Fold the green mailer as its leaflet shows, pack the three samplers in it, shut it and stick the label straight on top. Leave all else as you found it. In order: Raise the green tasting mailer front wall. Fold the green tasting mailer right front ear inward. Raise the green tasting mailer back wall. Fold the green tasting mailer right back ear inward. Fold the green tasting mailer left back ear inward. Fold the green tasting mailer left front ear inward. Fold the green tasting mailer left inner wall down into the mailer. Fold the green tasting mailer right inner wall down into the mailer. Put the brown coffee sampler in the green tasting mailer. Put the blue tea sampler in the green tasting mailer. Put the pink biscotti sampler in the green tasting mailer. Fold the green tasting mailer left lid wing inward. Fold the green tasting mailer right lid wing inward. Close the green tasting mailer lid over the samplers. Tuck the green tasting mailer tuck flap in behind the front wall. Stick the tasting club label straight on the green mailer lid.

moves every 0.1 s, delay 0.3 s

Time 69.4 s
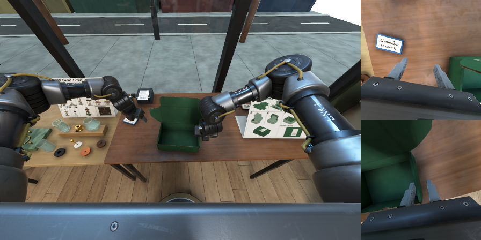C552 R535650338503594535600500493030e582553330 L440650370507596526595501469068e390558319 E500552

L502499514
hold
hold
hold
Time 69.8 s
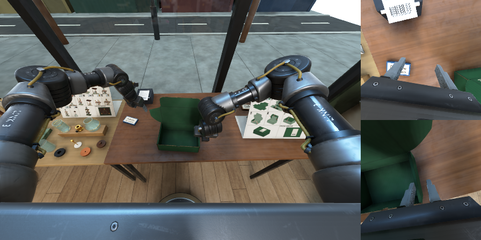C552 R535651338503594534600500493030e582553330 L438649391509597521591500458077e405557325 E500552

hold
L501501500
R501500500 L501502499
hold
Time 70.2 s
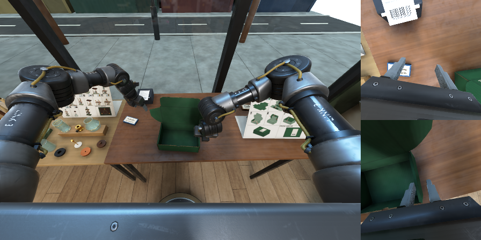C552 R535651338503594535600500493030e582553330 L438649392509597522591501458077e406557326 E500552

R500500499
hold
hold
B501500498
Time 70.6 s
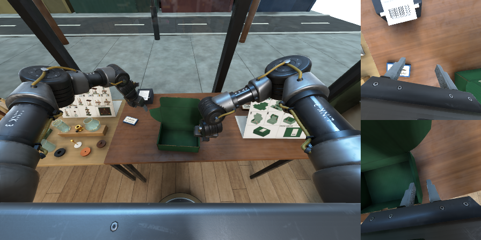C552 R535651338503594535600500493030e582553330 L438650391509597522591501458077e406557326 E500552

L500500500 B504500491
B508500480
R501501501 L501501501 B513500468
L503501502 B518499456
